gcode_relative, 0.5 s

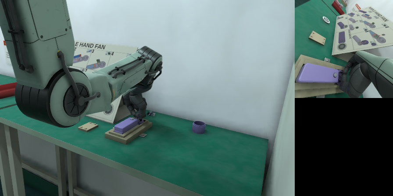R 575 126 37, 22 -14 -96, 43 90 -3, 0, tips 22 46 127, 25 66 129, 8 53 89, -13 49 79. Camera -90 -336 368, 80 51 -30, 55 -83 5

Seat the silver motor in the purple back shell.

G91 G1 X-0.5 Y-0.4 Z-14.1
M100 (thumb) -0.3 1.4 -0.5
M100 (middle) 0.0 0.1 -1.9
M100 (ring) 0.0 0.0 -2.1
